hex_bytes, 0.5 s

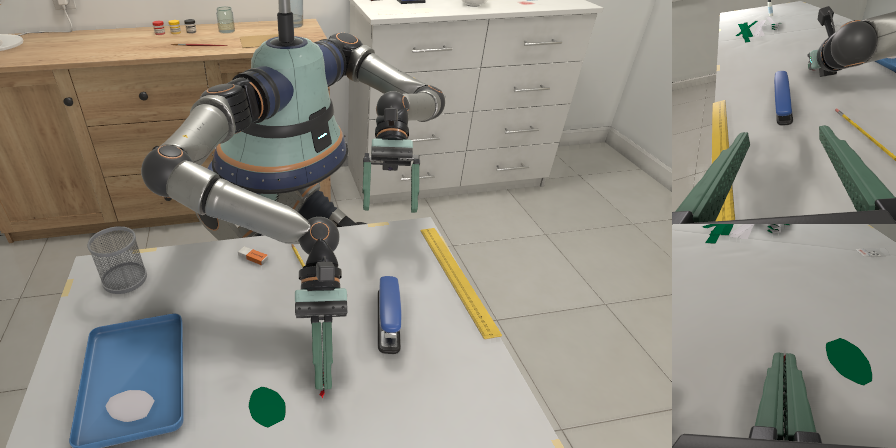R -20 638 460, 4 57 -82, -100 -1 -5, 1. L 104 539 789, -7 49 -87, -100 -1 7, 80. Camera 657, 0 60 80, 100 0 0

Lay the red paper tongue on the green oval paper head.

959B4086B800800800FFF8007FF800800800800000
